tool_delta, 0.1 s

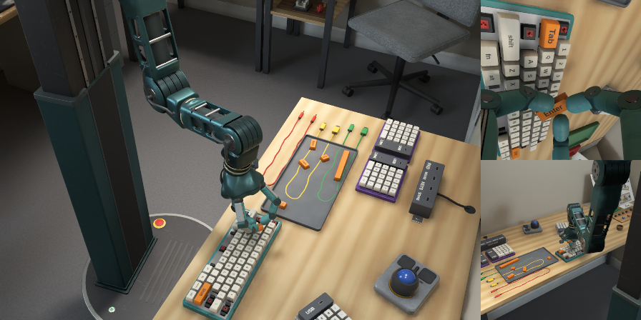R 39 911 743, 34 86 -39, 59 -52 -62, 17, tips 0 -17 136, 13 8 136, -15 9 136. Base. Camera 1784, 0 69 73, 100 0 0

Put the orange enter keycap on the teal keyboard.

R461508509505486547485t500501499i499500499m503498498 B500500500
